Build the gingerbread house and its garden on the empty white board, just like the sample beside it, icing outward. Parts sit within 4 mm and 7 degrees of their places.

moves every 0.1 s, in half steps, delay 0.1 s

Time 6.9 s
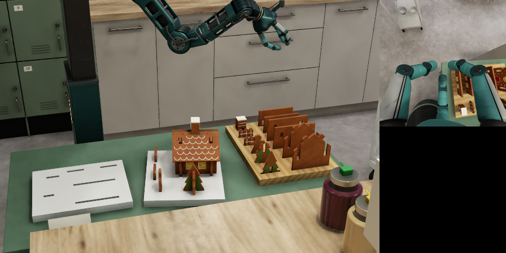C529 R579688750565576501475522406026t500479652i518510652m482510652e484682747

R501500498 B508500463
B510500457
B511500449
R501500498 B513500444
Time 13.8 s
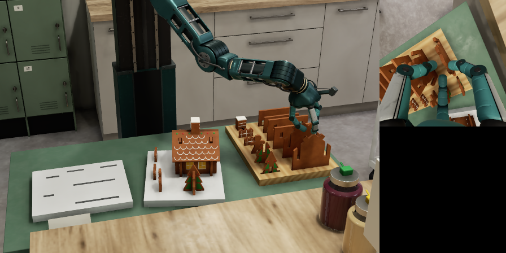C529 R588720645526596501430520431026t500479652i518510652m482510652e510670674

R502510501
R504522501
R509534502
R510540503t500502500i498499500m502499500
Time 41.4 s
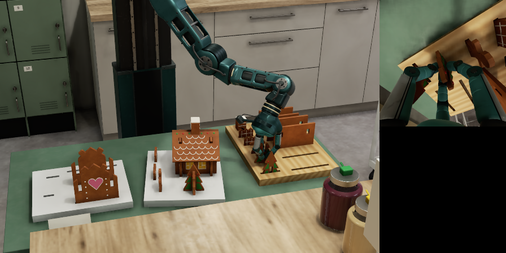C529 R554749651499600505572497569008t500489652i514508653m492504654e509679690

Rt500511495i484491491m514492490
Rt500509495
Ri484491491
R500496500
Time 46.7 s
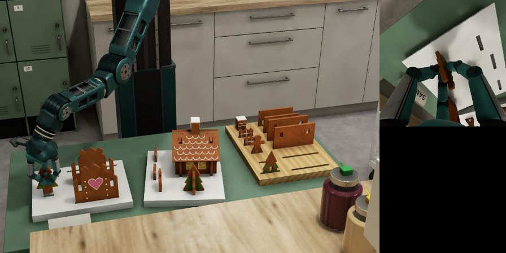C529 R381743604497600508572496569004t500492651i514508653m494504652e431678668

R504506493
R500504497
R500506500
R500506500
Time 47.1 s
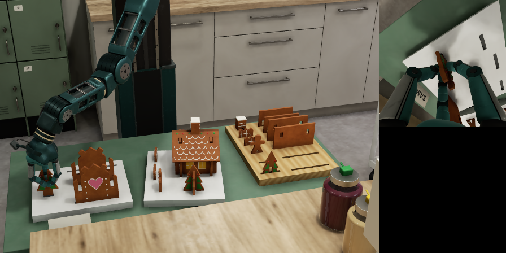C529 R382745603497600508572496569004t500492651i514508653m494504652e431677666

R502506501
R500506500
R500510500
R500512500
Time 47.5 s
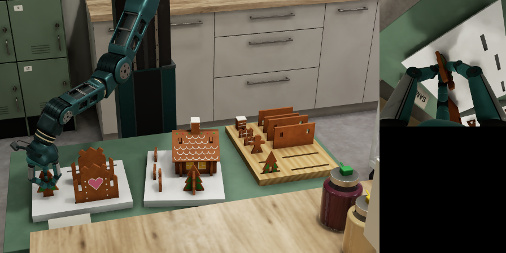C529 R382746603497600508572496569004t500492651i514508653m494504652e430677666

R500514500
R500514500
R500512500
hold
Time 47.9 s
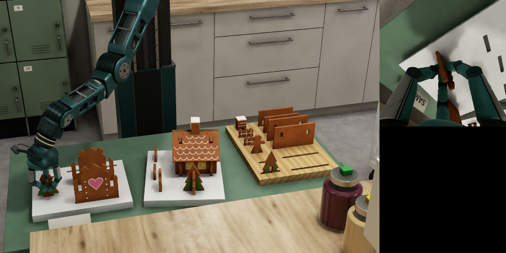C529 R382749603497600509572496569004t500492651i514508653m494504652e430677666

R500502500
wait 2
Rt500506497i486492492m510494493
Rt500498499i493496496m501499497
Rt500489501i502501499m491505500
Rt500487502i505503500m488507501
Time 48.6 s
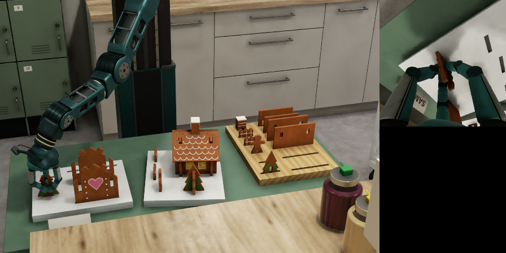C529 R382749603497600508572496569006t500491651i514508653m493504651e430676665

Rt500487502i505503500m488507502
Rt500494501m492505501
R500500500t500499500m497502500
Rm500500499
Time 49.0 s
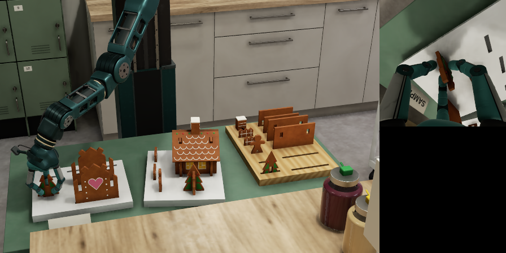C529 R382750603497600508572496569028t500478653i519511653m481511652e430676665

Rm501499500
Ri499500500
hold
hold
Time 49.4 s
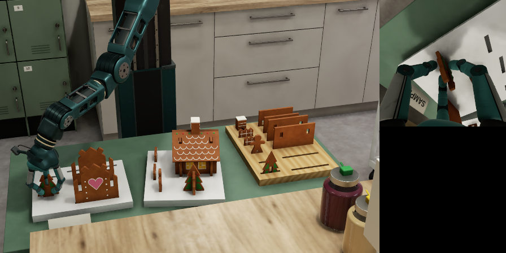C529 R382750603497600508572496569026t500479653i519511653m482511652e430676665

hold
hold
hold
hold
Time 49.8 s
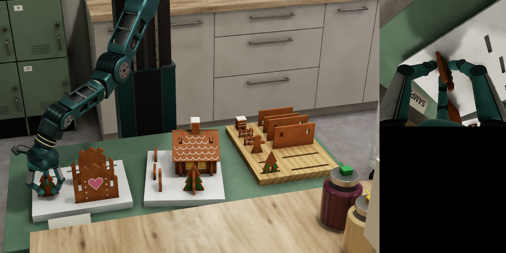C529 R382750603497600508572496569026t500479653i518511653m482511652e430676665

R500486500
R500470500
R502454501
R502444501
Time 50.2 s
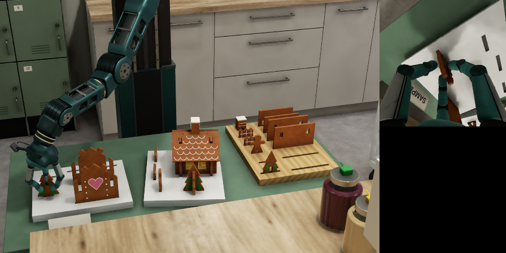C529 R382744603497600508572497569026t500479653i518511653m482511652e431678666

R500434500500502500500
R500428500499506502500
R507418501492518504500
R516410503485530506500t500497500i502501500m498501500
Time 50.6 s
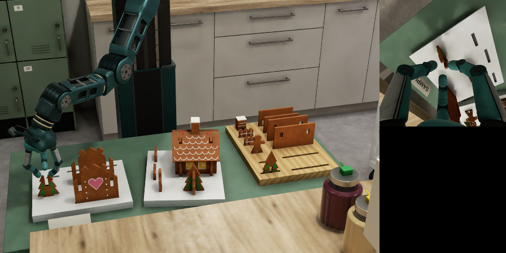C529 R382730603496600506576499565026t500479653i518511653m482511652e432679668

R529412509475538505500t500492500i507504500m493504500
R541420513468542504500t500487500i512507500m488507500
R550430518462544502500t500488500i511507500m489507500
R556432520456544500500
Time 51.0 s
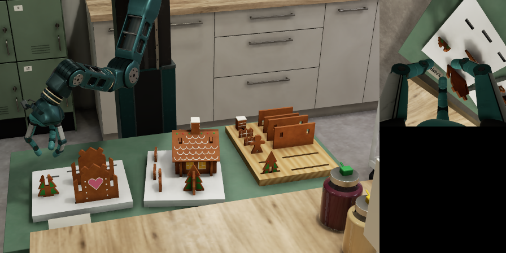C529 R389713605491599486591514539048t500467653i528516653m472516652e439685673

R557438522453542497500
R555444522454538496500
R543456520464528496500
R530470514474520497500
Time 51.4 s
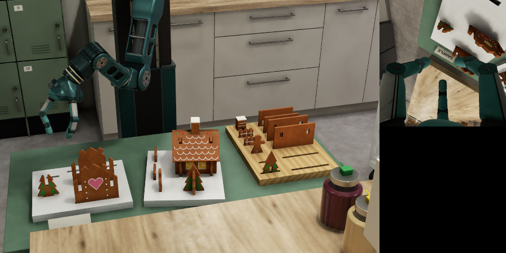C529 R399701608486591461597520511055t500464653i531518653m469518652e445691681

R516484506487510497500
hold
hold
hold
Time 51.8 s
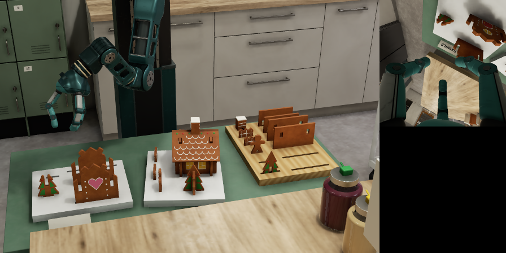C529 R402698609485588454598519503056t500464653i531518653m469518652e448692684

hold
hold
B493500500
B480500500
B463500500
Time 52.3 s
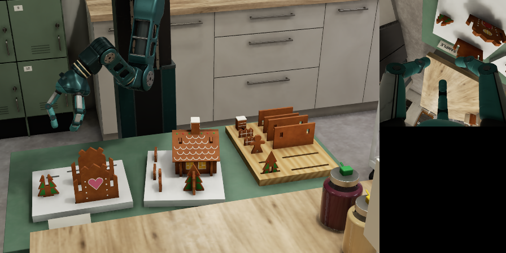C529 R402699610485588455598519503056t500464653i531518653m469518652e447692687

B451500499
B443500499
B443500499
B449500500
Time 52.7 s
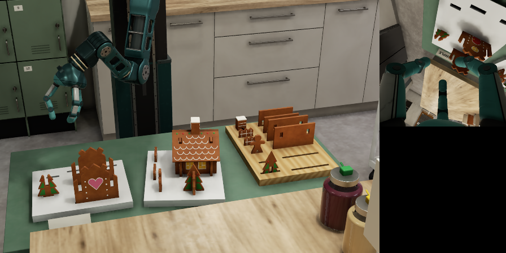C529 R395698631485588454598519503056t500464653i531518653m469518652e440692708

B462500500
B479500500
B494500501
B501500506
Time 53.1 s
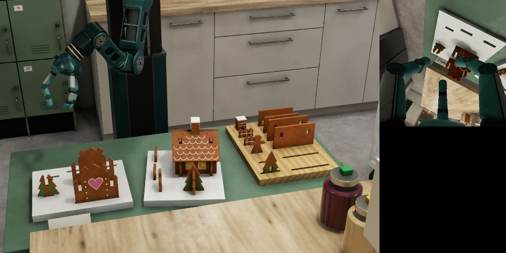C529 R390698645485587454598518503056t500464653i531518653m469518652e437692718

B502500513
B501500521
B501500529
R500498506 B501500536
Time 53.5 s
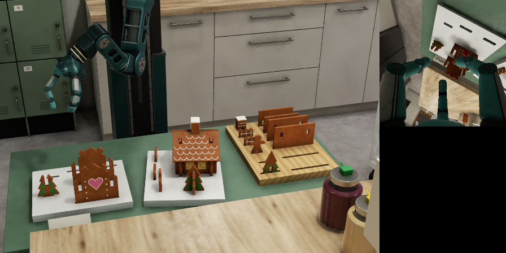C529 R395699641486588454598519506056t500464653i531518653m469518652e439692717

B501500542
B501500547
B502500553
R501500499 B502500559
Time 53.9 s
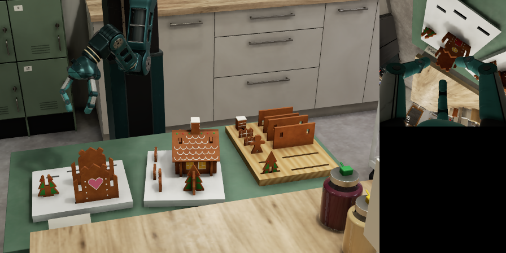C529 R412699635493588452596519519056t500464653i531518653m469518652e447692716

R501498502 B502500565
B502500570
B503500574
R502500499 B503500578
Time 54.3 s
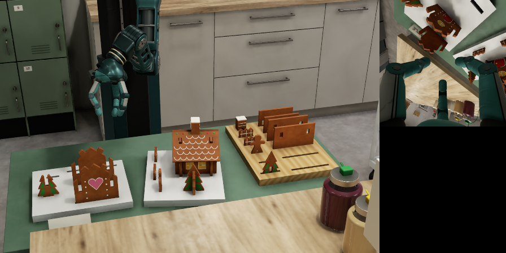C529 R438698631502588452591519537056t500464653i531518653m469518652e457692717

B503500581
B503500585
B503500587
B503500588
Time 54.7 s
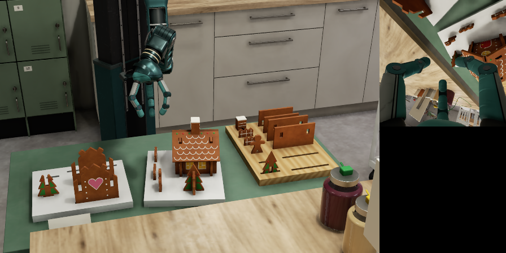C529 R471699632513588454580519557056t500464653i531518653m469518652e469692720

B503500589
R500500502 B504500590
B504500591
B503500591
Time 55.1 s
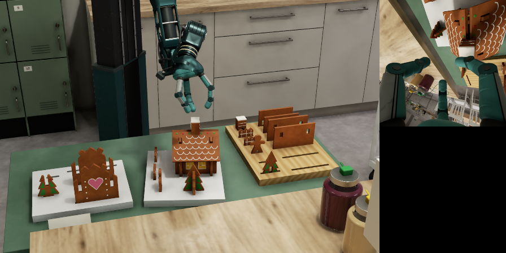C529 R504699642524588458563519575056t500464653i531518653m469518652e481692727

B503500589
B503500586
B503500584
B503500581
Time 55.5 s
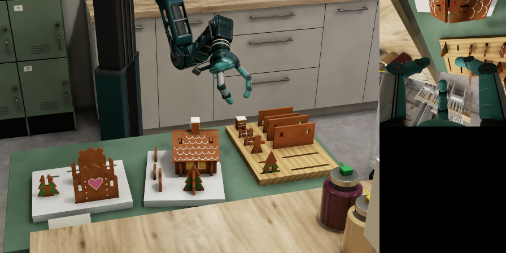C529 R534699661534588466542519589056t500464653i531518653m469518652e490692737

B503500578
B503500573
B503500569
B503500564
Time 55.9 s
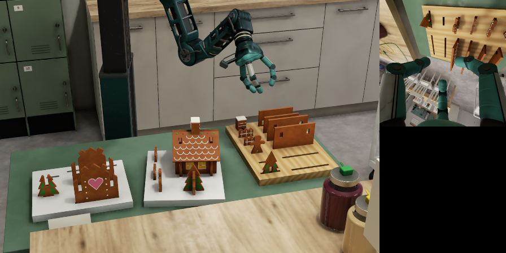C529 R556699682540588474522519596056t500464653i531518653m469518652e496692746

R498500499 B502500559
B502500553
B502500546
B502500540
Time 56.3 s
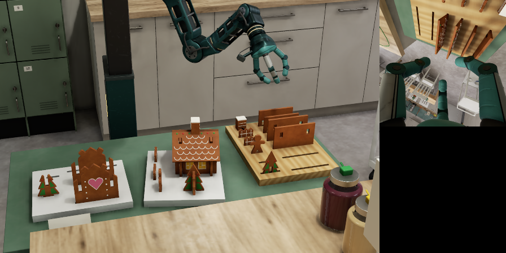C529 R569699700544588481506519598056t500464653i531518653m469518652e499692754

R501500498 B501500534
B501500527
R498498499 B501500519
B500500512
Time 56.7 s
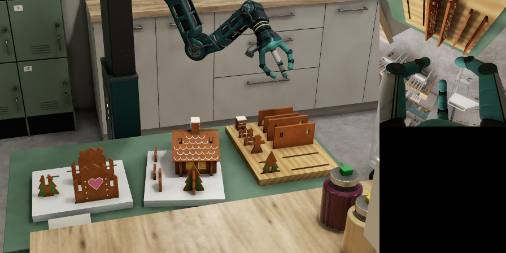C529 R574699711545588484498519598056t500464653i531518653m469518652e500692757

R500500497
B502500496
B506500485
R500500500 B510500474
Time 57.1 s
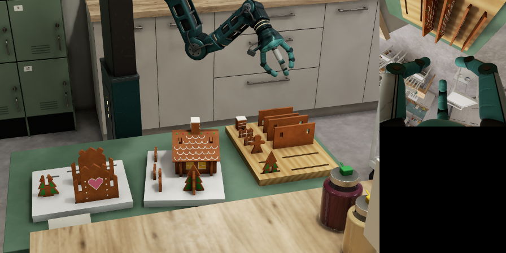C529 R575698712546588485496519598056t500464653i531518653m469518652e501692758

B513500465
R501502498 B517499455
B520499446
R499500497 B523499439
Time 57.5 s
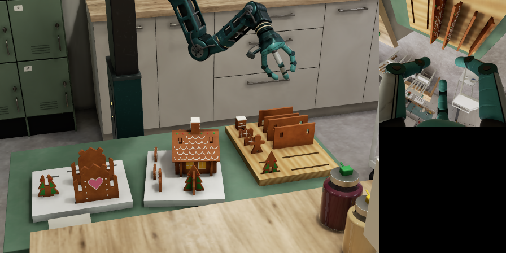C529 R574699700544588480507519598056t500464653i531518653m469518652e506692753

B526498434
B528498426
B530498422
B531498419
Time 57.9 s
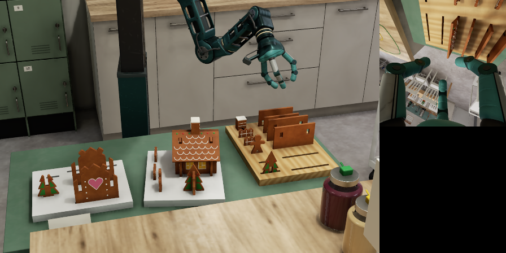C529 R569698679539588472526519595056t500464653i531518653m469518652e513692744

R499500497 B532497416
B532497414
B532497416
B531497419
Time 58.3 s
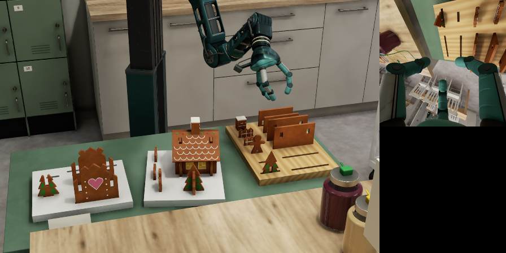C529 R558699656531588463548519586056t500464653i531518653m469518652e519692732

B530498421
B529498425
B527498431
R500500500 B524498436
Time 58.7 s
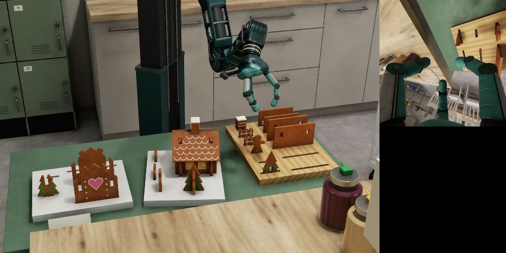C529 R544699637522588457566519573056t500464653i531518653m469518652e523692720

B521498445
B517499453
R498498502 B514499463
R501498504 B510499472
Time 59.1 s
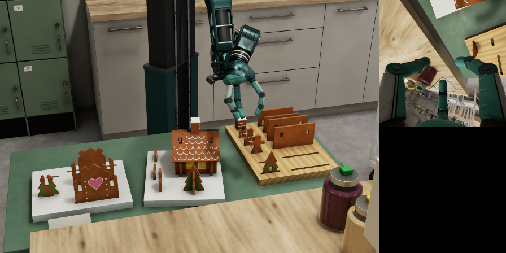C529 R532699626516588455576519562056t500464653i531518653m469518652e523692713

B507499481
hold
R501500502
hold
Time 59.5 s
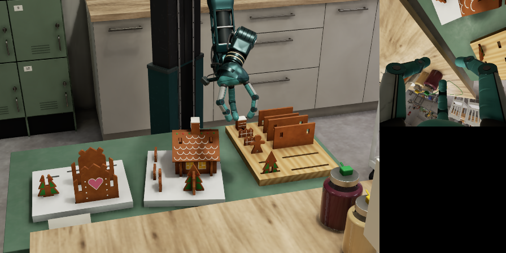C529 R528699623514588454579519559056t500464653i531518653m469518652e524692711

hold
hold
hold
hold
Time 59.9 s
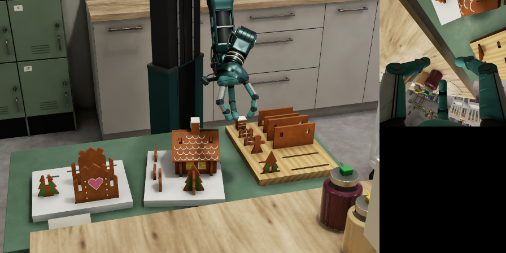C529 R528699624514588454579519559056t500464653i531518653m469518652e523692711

R515510500506504500500
R530522502515506500500
R554536506523512502500
R571548509530518504500
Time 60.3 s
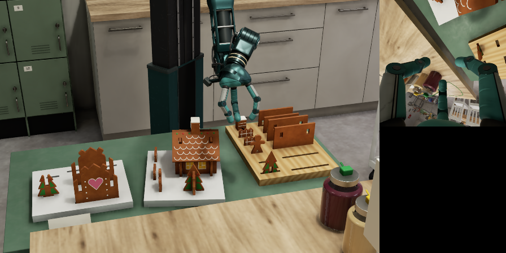C529 R532702624512590459581515557056t500464653i531518653m469518652e527691708

R587556515534522509500
R593560521535522515500
R591558528530522518500
R584554532524522520500
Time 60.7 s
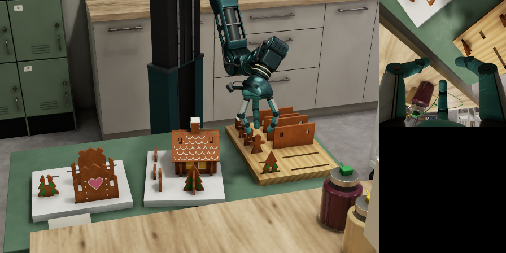C529 R546712627502597478587509548056t500464653i531518653m469518652e536686703

R570552534518520520500
R557554534512520521500
R539558528505520519500
R521556523502520514500
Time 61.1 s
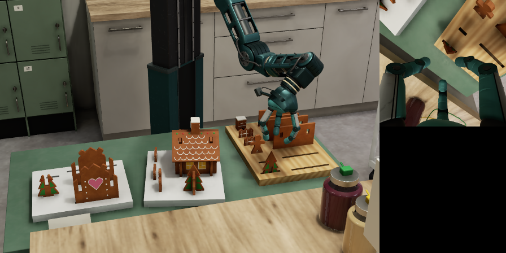C529 R562725635483598493592518535056t500464653i531518653m469518652e550678698

R506548515498518509500
R498538509497514505500
R497522503
hold
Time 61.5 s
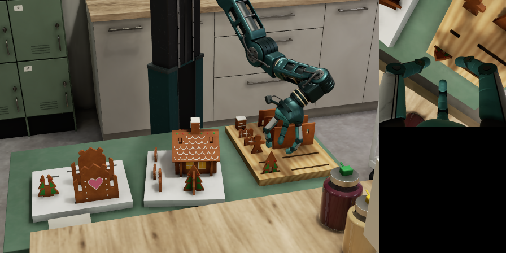C529 R564733638476597494594524524056t500464653i531518653m469518652e553676697

hold
hold
R496512501
R494524500
